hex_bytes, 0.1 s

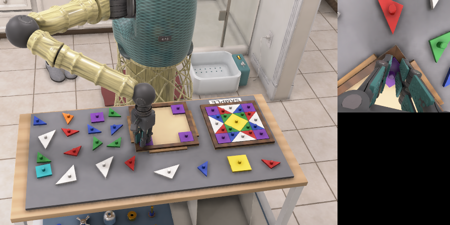R -31 1231 1154, 0 100 0, -74 0 67, 19. Base. Camera 2124, 4 68 73, 100 -6 0

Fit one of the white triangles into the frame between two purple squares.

87781D7AF7FC7FB855D51800800800
